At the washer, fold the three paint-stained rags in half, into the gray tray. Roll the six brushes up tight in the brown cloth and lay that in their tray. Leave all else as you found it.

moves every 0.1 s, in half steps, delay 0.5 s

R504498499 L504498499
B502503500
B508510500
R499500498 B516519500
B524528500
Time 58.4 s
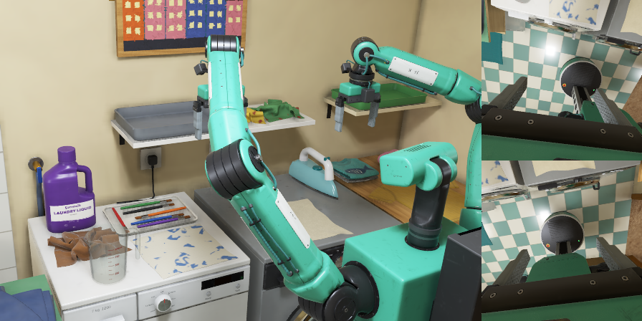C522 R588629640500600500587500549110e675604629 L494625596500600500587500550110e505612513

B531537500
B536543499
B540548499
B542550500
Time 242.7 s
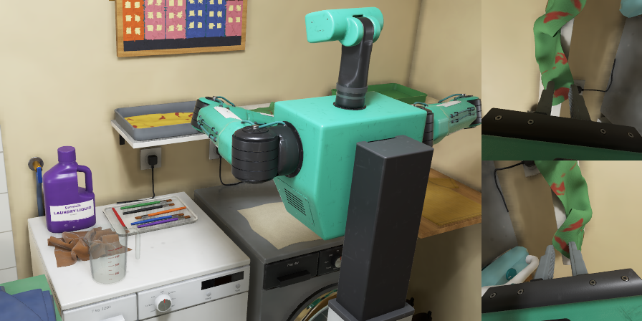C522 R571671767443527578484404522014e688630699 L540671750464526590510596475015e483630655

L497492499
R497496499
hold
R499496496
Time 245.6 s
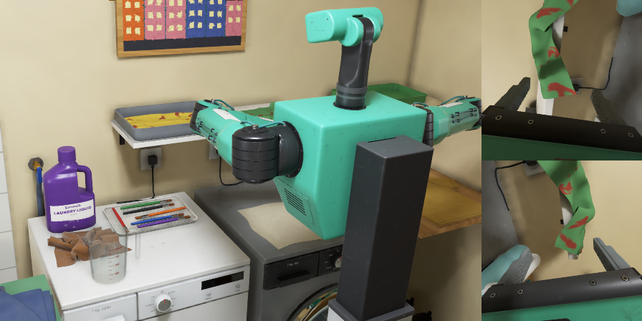C522 R574673764444524579485403519100e690631697 L541674746464524590509597477100e482633655

R476488510 L489498518
R476490512 L489498518
R482492514 L488498521
R484492516 L488498521
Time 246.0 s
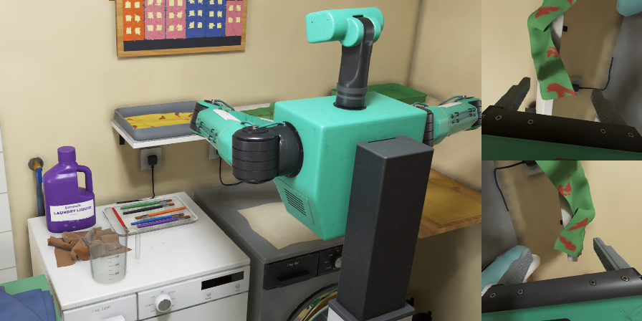C522 R572672765444524579485403519100e689631698 L540674747464524590509597477100e482633655

R487494517 L488496521e508496504
R487496517 L488496521501500502500
R487496517 L488496521
R487494517 L487494519
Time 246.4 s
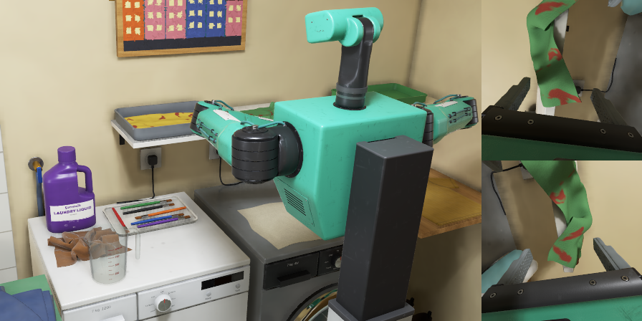C522 R568671768443525578486403520100e686631701 L538674752464525590509597477100e483633655

R489492512 L492490513
R494486506 L495484504
R501482496 L501482491
R506482486 L507482481
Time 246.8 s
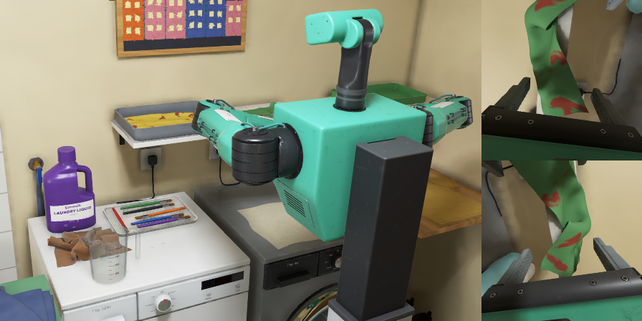C522 R565670772443525578486403520100e682632703 L536674757464524590509597477100e484633655

R508486480 L507484477
R510488478 L509486474
R510490478 L509486474
R508488480 L509484476e497488499
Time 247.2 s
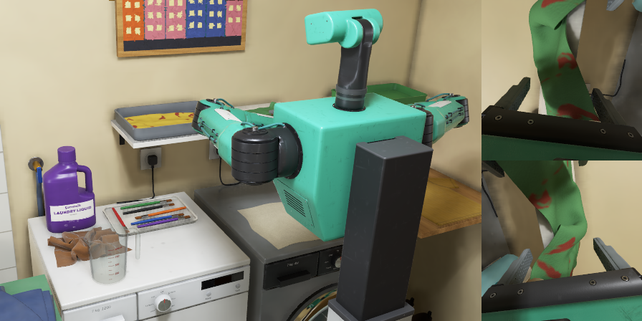C522 R563669775443525578486403520100e680632705 L534672760464524590509597477100e484632655

R507486483 L510482478e500486500
R507486483500500500490 L510482478500500500490e500492500
R509488482 L510482478e497492499
R509486482500500500478 L510478478502500499479
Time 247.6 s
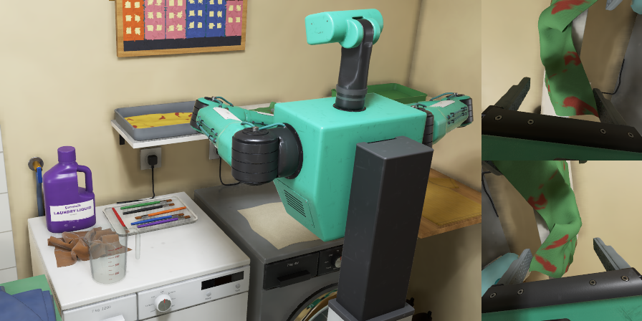C522 R565666772443525578486403520100e683631703 L536670756464524590509597477100e483631655

R507488483 L508482479
R505492484500500500485 L507488481500500500486
R505494488 L504492486
R503498491 L503496491
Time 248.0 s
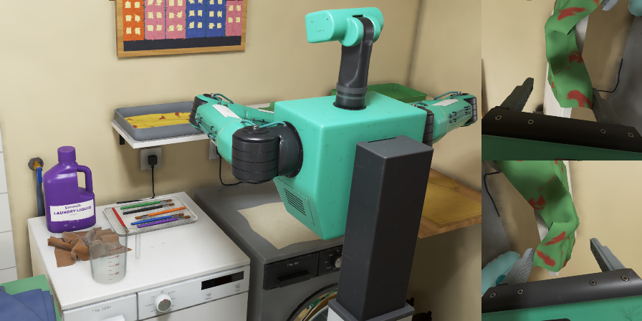C522 R567664768443525578486403520090e685629701 L538666752464524590509597477090e482628655

R502498493 L502498493
hold
hold
hold
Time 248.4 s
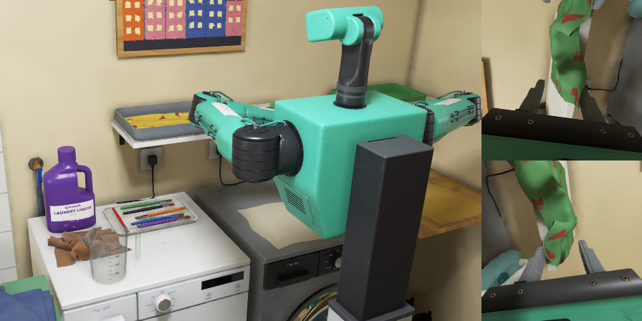C522 R569662766443525578486403520054e687628700 L540663748464524590509597478055e481626655

R499500496502500499494 L499502496500500500493
R501504496503500501481 L499504496500500500480
R500508494 L501508496
R500512494500500500486 L500510494502500499487
R500512494 L500512494
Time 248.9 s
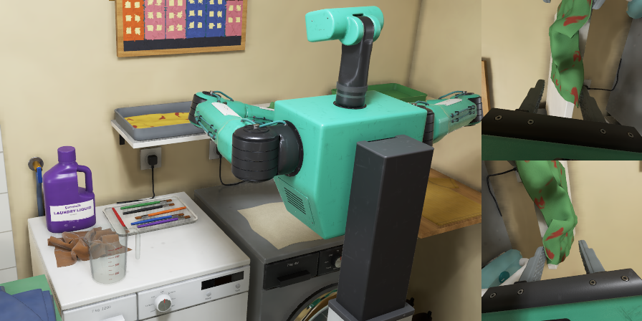C522 R569662765443525578486403520054e688628699 L541663748464524590509597477055e481626655

R502512493500500500488 L498512494500500500487
R502512493 L500512494
R502512493500500500495 L500512494500500500491
R501508496502500499495 L500508494
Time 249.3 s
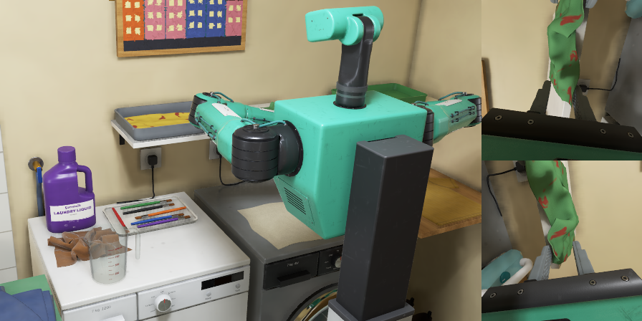C522 R569664765443524579486403520025e688629699 L541665747464524590509597477025e481627655

R499506496 L500504494
R499502496 L499502496
L499500496
hold
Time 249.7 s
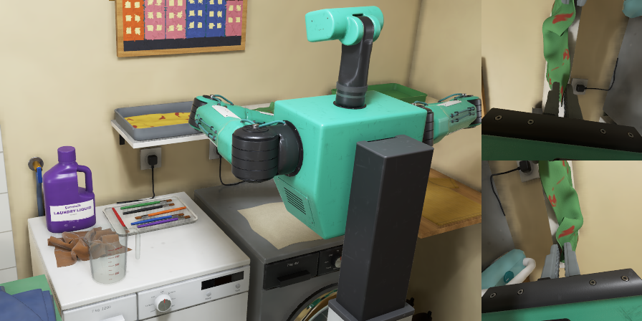C522 R570667764443524579486403520002e688630699 L541668747464524590509597478002e482629655

hold
hold
R499492496497500499500 L499490496497500499500
R501484496495500497500 L499482496495500497500
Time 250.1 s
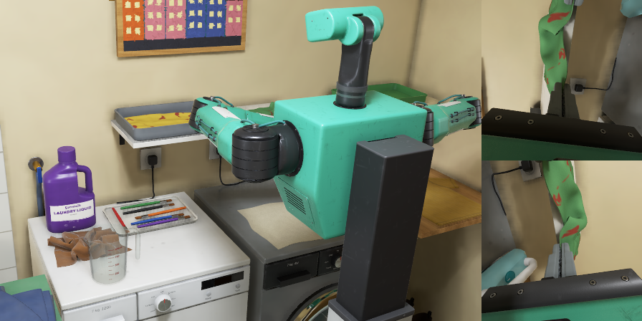C522 R570669764443524579486403519002e688631699 L541670746464524590509597478002e482630655

R503470495490498495500 L498470492492500494500
R502460493487498494500 L499460490489500493500
R501450491485498492500 L498450488484500490500e489468497
R503444491482498491500e499478498 L496444489482500489500e489460497
R503440491480498490500 L496440487482500489500
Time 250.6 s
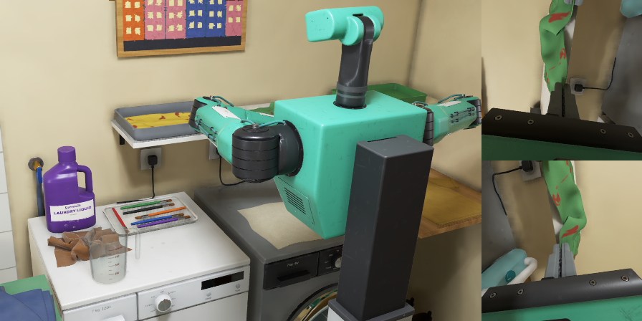C522 R570668764443525578485403520002e688630699 L541668746465525590509597477002e482630655

R502444487480498490500 L497440484482500489500
R501442483483498493500 L494440481484500490500
R500444479485498492500 L488442476487500492500
R497444478487500494500e489462506 L487444473487498492500
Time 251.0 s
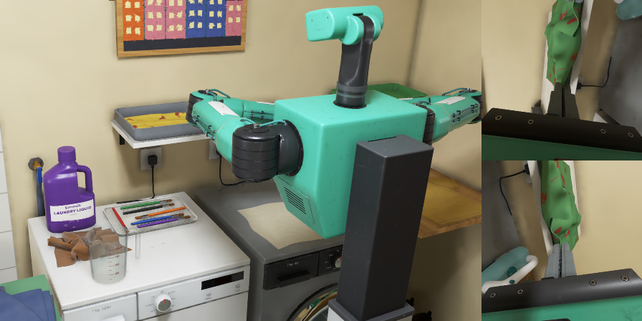C522 R571659763444535575480407530002e690625698 L541660745466536587515593468002e479625654

R496442476487500494500e489460506 L486444471489498491500
R496442474487500494500e489466506 L486444471489498493500e486468490
R496444474487500494500 L486444471489498493500
R496442476488502495500 L486442471489498493500
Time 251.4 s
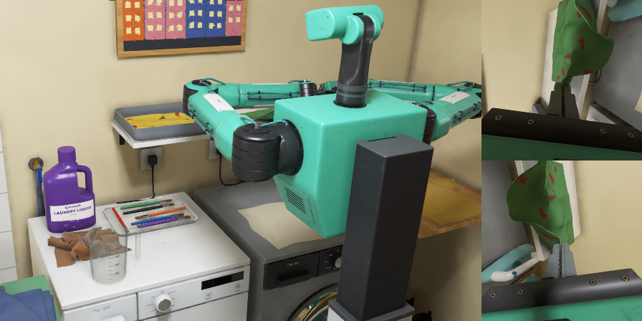C522 R571648761445549568474413542002e690620697 L540647742470549582522587456002e476618653

R496444476488502495500 L486444471489498491500
R491446473488500495500 L482448470489498493500
R486452471490500495500 L477452467491498492500
R480456471492500494500 L470456466492500494500
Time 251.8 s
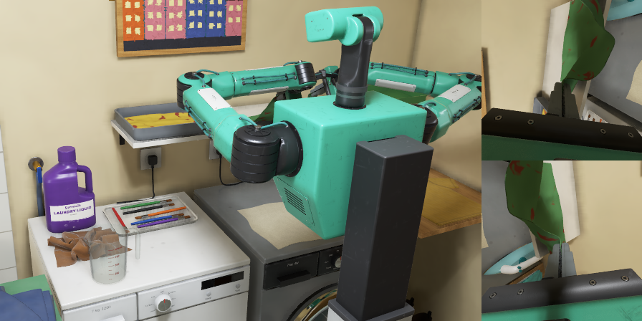C522 R571636756448557563470418550002e689613698 L537636737472557577527582449002e472611650

R476460470492500496500 L463462464492500494500
R469464468493498498500 L459466463494500496500
R466468467493498498500 L457468463494500496500
R466470467495498497500e465470515 L456468462494502496500
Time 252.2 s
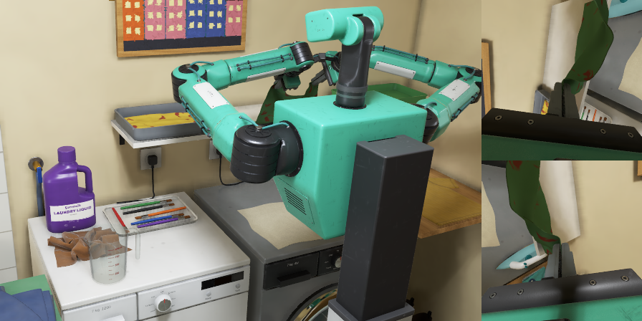C522 R570625751450564558468424557002e686608699 L534625731474564572532576443002e469605648

R466468467495500497500e463466514 L456468462
R464468465493500498500 L456468462495500497500
R464468465493498498500 L456470462494500496500e464488467
R466468467495498497500 L456470462494500496500
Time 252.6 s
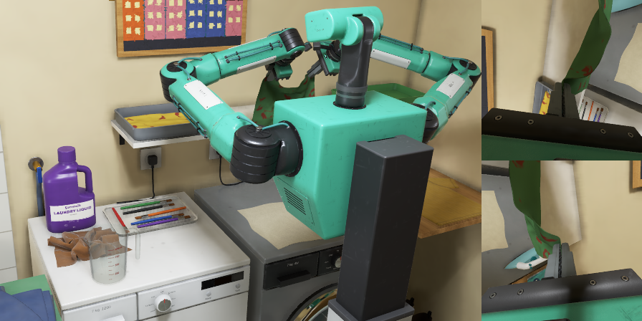C522 R564617746452569554466428561002e680602702 L526617724477569569535572440002e462603643

R467470469495498497500 L456470462494500496500
R469472470495500497500 L461472464
R472476473496500499500 L467476471497502497500
R481482481 L476482478
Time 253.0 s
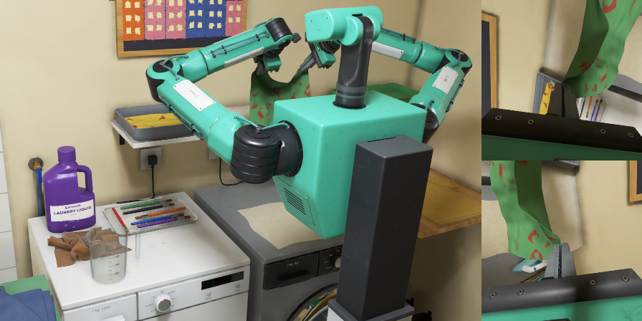C522 R557610739452572551464432564002e673596705 L517610716480572567536569437002e454601637

R489488487497500499500 L484488484497500499500
L493494492
R499496496
L501498497
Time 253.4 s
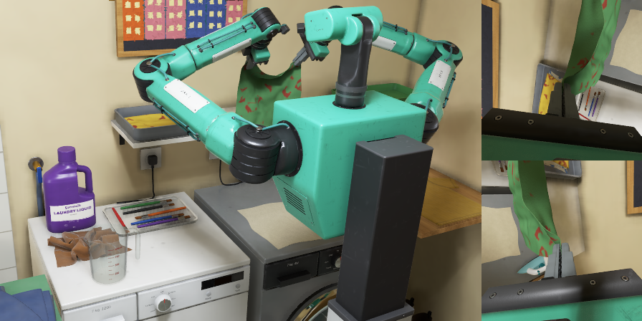C522 R550605733453575547463435566002e665590708 L509605709482574565538566435002e447599630

R499498496
hold
hold
hold
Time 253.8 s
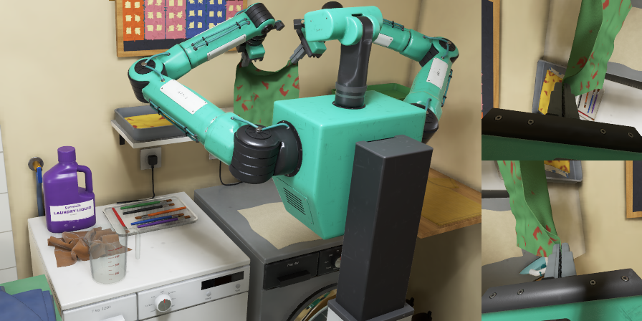C522 R548603731454576546462436567002e662588708 L506603707483575564538564434002e444598627

hold
hold
hold
hold
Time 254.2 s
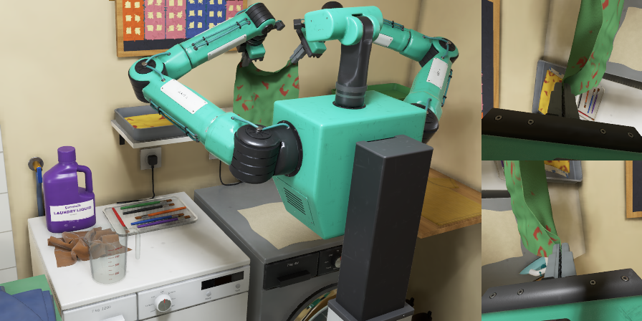C522 R548603732454576546462436567002e662588708 L506603707483575564538565434002e444598627

hold
hold
hold
hold
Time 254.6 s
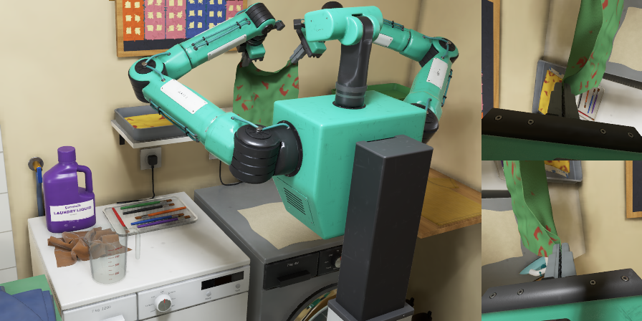C522 R548603732454576546462436567002e662588708 L506603707483575564538565434002e444598627

hold
hold
hold
hold
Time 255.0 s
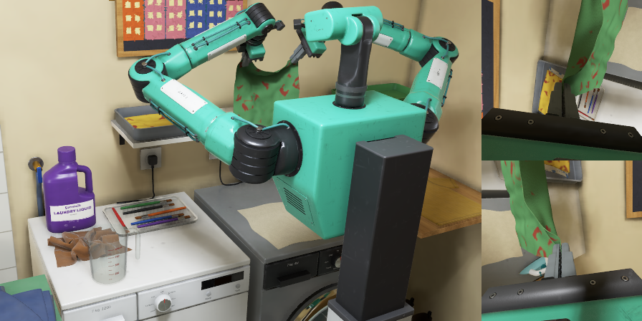C522 R548603732454576546462436567002e662588708 L506603707483575564538565434002e444598627

hold
hold
hold
hold
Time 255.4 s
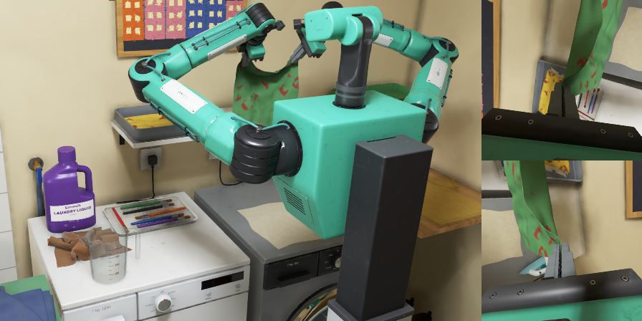C522 R548603732454576546462436567002e662588708 L506603707483575564538565434002e444598627

hold
hold
hold
hold
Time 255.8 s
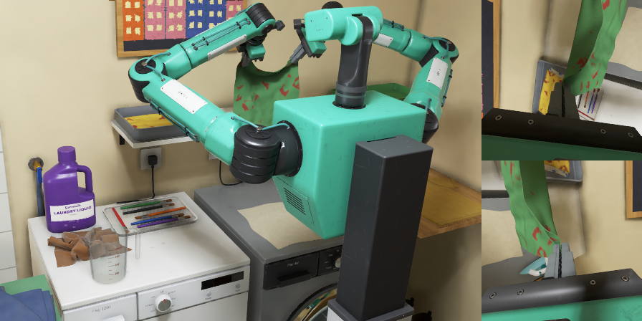C522 R548603732454576546462436567002e662588708 L506603707483575564538565434002e444598627

hold
hold
hold
hold
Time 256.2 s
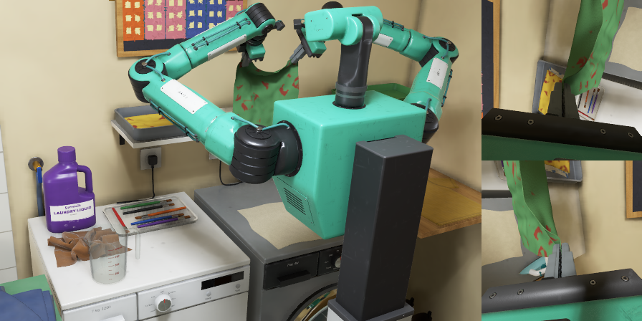C522 R548603732454576546462436567002e662588708 L506603707483575564538565434002e444598627

hold
hold
hold
hold
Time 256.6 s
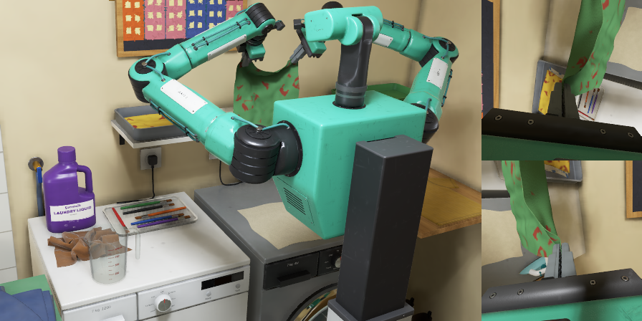C522 R548603732454576546462436567002e662588708 L506603707483575564538565434002e444598627

hold
hold
L498498494
L496498493
L491498492
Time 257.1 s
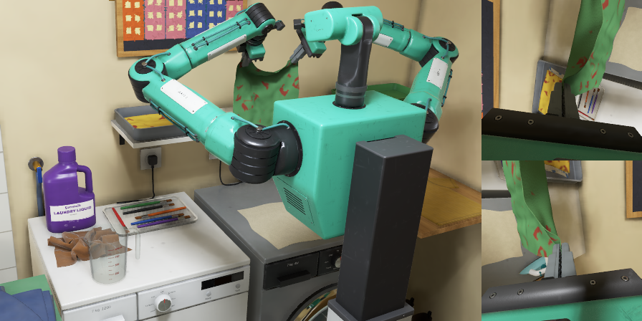C522 R548603732454576546462436567002e662588708 L506603707483575564538565434002e444598627

L489498491
L489498491
L491498490
L491498490
L489498491
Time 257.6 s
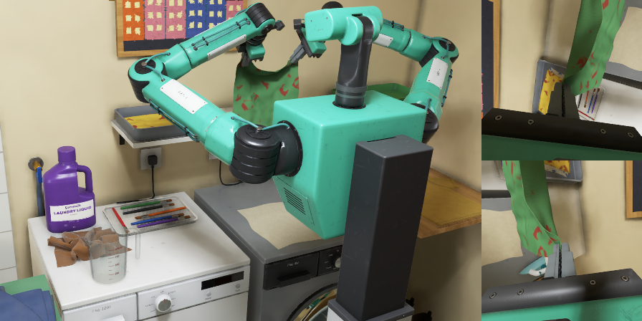C522 R548603732454576546462436567002e662588708 L505603707483575564538565434002e444598627

L489498491
L491498490
L491498490
L489500491
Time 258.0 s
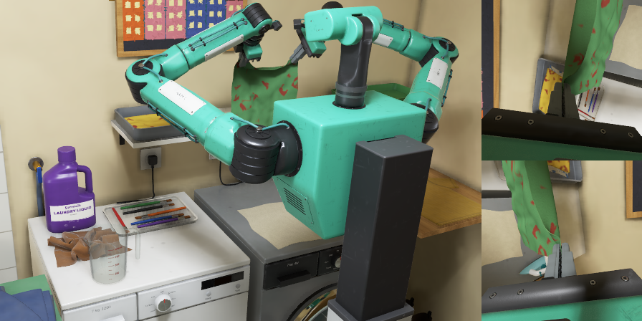C522 R548603731454576546462436567002e662588708 L503603706483575564538565434002e442599625

L501498497
hold
hold
hold
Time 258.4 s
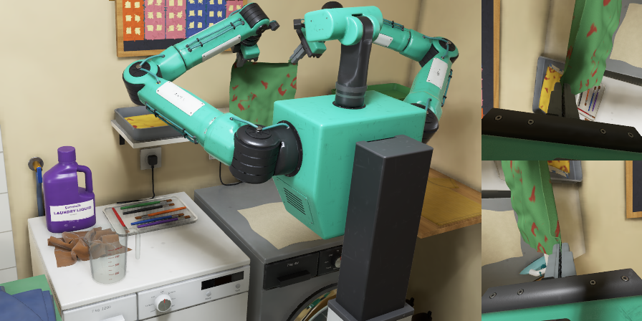C522 R548603731454576546462436567002e662588708 L501603705483575564538565434002e441599624

hold
hold
hold
hold
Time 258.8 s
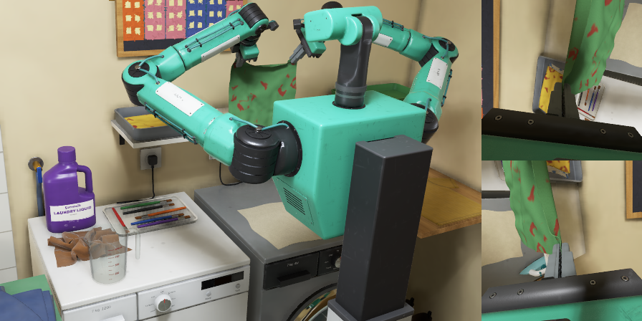C522 R548603731454576546462436567002e662588708 L501603704483575564538564434002e441599624

hold
hold
hold
hold
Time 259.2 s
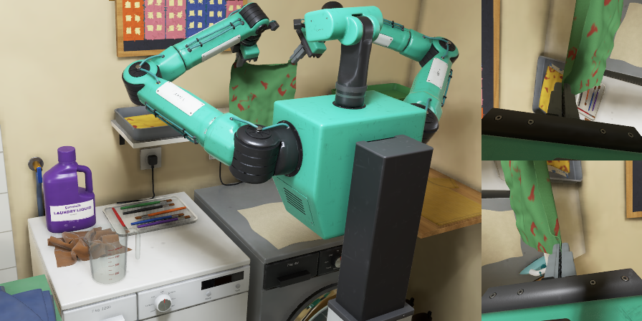C522 R548603732454576546462436567002e662588708 L501603704483575564538565434002e441599624

hold
hold
hold
hold
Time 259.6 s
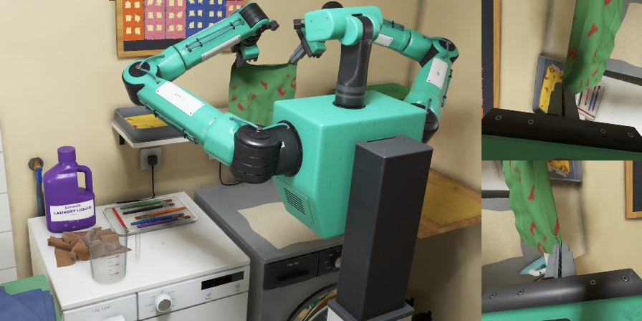C522 R548603732454576546462436567002e662588708 L501603704483575564538565434002e441599624

hold
hold
R494496494 L494498496
R485494492 L487496494
R474492490 L475494489
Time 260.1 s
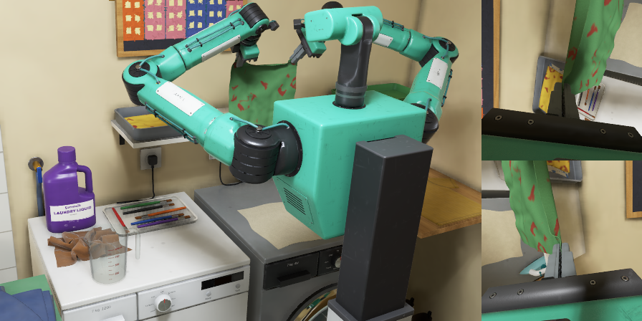C522 R548603732454576546462436567002e662588708 L501603704483575564538565434002e441599624

R464490486 L464492486
R452486482503500501500 L451492484
R443484480 L441490481502500499500
R439482480 L439488480
R438482478503500501500e439474505 L436486478503500501500
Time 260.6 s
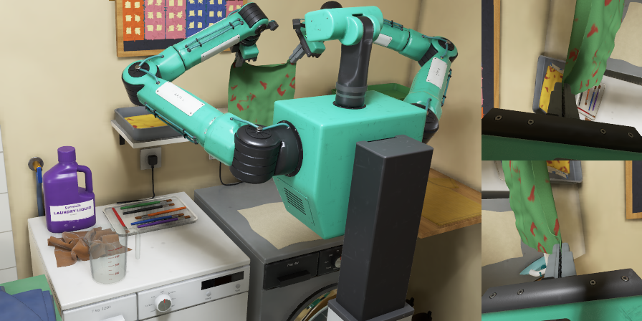C522 R547602731454576546462436567002e661587709 L500602704483575564538565434002e440600623

R438482478e437472501 L437488480
R438482478e435474500 L439488480
R439482480503500501500 L439486480
R439484480 L438486482501500502500
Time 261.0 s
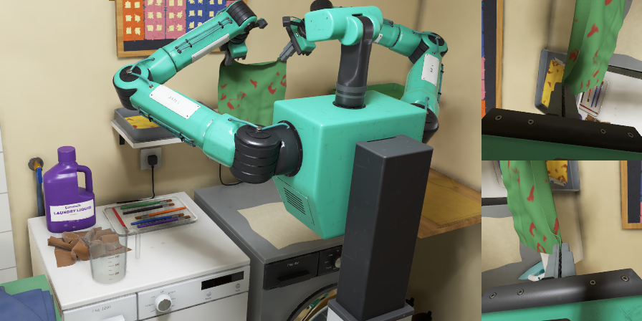C522 R537600729453575547463435566002e652584710 L491601702483575564538565434002e435601617

R439484482 L440490484503500501500
R443486487 L443492487
R448490489503498501500 L446492490
R451492493 L450494495501500502500
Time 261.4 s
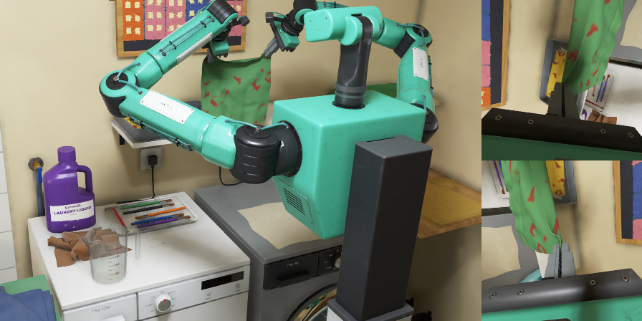C522 R524597725453574548463434566002e639578711 L477599698483574565538566435002e429604608

R455494498503500501500e454492494 L456498500
R456496501e456494493 L458500501503500501500
R459498503e458498494 L459500503
R459500503501500502500 L458500501
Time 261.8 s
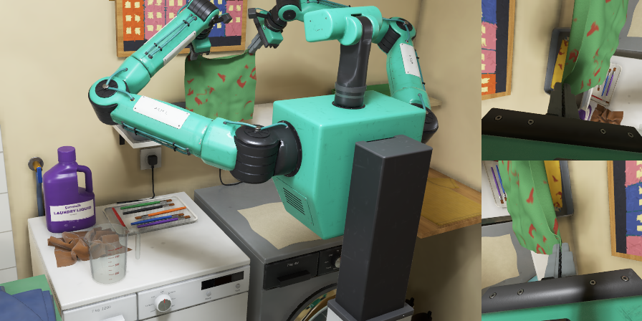C522 R510594721453574548463434565002e625574710 L464597695483573566537567436002e424606599

R459498503503500503500 L459500503501500502500
R459498503 L459500503
R461498502 L459500503503500501500
R461498502 L459500505e496504487
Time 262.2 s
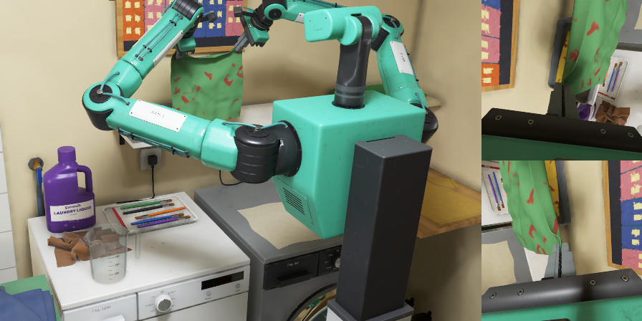C522 R500593721452573549463433564002e615572709 L453597695482573566537567436002e422608594

R461500504503500501500 L464502505
R466502507 L466502505
R473504509 L473508509501500502500
R480508511501500502500 L478508511
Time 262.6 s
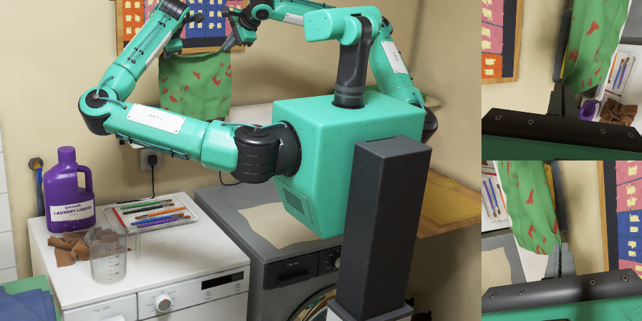C522 R490593722452572550464431563002e607572707 L444597696482572567536568436002e420610591

R485512513 L485510513503498501500
R488514514503500501500 L490512514
R490514514 L490514514
R492512513e490508501 L492514513
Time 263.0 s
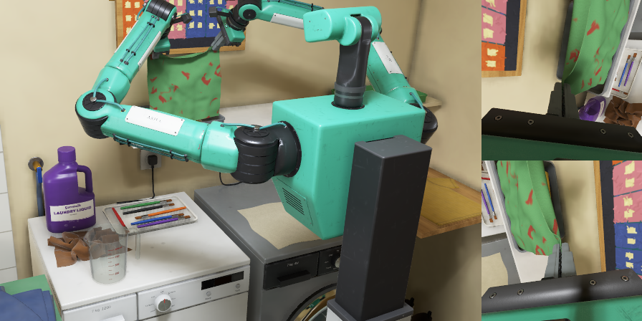C522 R481593723452571551464431562002e598573706 L435598697482571568536569437002e419611588

R495510512501500502500e492506501 L494510513503500501500
R496508508 L497508509
R499506504 L499504504
R501502502 L501502504
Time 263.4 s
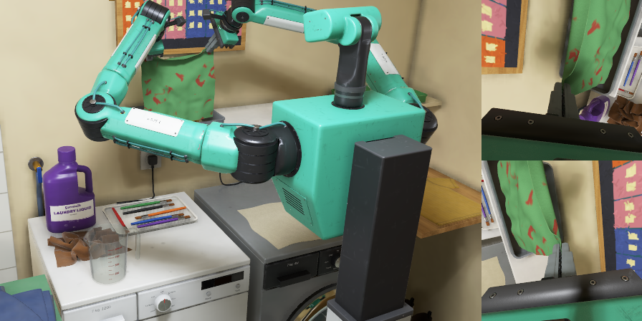C522 R476596726451570551464430562002e595575706 L430601700481570568536570438002e419613588

R503500501
hold
hold
hold
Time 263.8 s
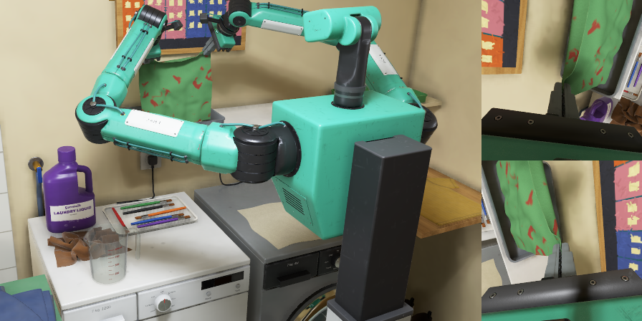C522 R474599729451570552465429562002e593576706 L428604702481570569536571439002e419614589

hold
hold
R508498499 L506496500
R509498501 L508496499
